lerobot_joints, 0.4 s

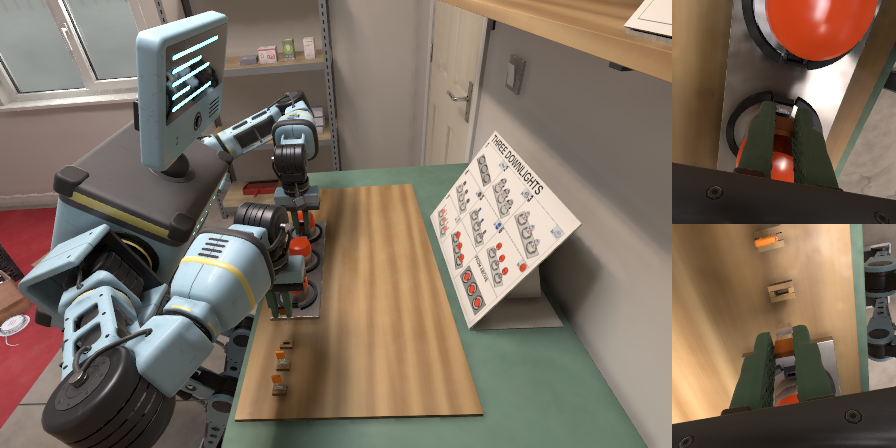R joints 145 57 -92 130 108 -95 -17, 391 -233 98, 0 0 -100, -100 -1 0, 16. L joints 143 28 -95 120 -74 85 1, 398 75 72, 0 0 -100, -100 0 0, 15. Torso joints 287. Base. Camera 552 -724 643, -6 82 -57, 100 2 -8
{"right_j1.pos": 144.9, "right_j2.pos": 57.4, "right_j3.pos": -92.1, "right_j4.pos": 129.9, "right_j5.pos": 108.3, "right_j6.pos": -94.7, "right_j7.pos": -17.3, "right_grip.pos": 14, "left_j1.pos": 143.0, "left_j2.pos": 28.1, "left_j3.pos": -94.9, "left_j4.pos": 120.5, "left_j5.pos": -73.8, "left_j6.pos": 85.4, "left_j7.pos": 1.1, "left_grip.pos": 13, "t1.pos": 287.4, "forward.pos": 0.0, "left.pos": 0.0, "turn_left.pos": 0.0}

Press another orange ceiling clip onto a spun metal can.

{"right_j1.pos": 145.3, "right_j2.pos": 44.6, "right_j3.pos": -91.8, "right_j4.pos": 126.1, "right_j5.pos": 109.6, "right_j6.pos": -91.7, "right_j7.pos": -8.9, "right_grip.pos": 0, "left_j1.pos": 143.1, "left_j2.pos": 28.1, "left_j3.pos": -94.7, "left_j4.pos": 120.4, "left_j5.pos": -73.5, "left_j6.pos": 85.5, "left_j7.pos": 1.2, "left_grip.pos": 25, "t1.pos": 285.9, "forward.pos": 0.0, "left.pos": 0.0, "turn_left.pos": 0.0}
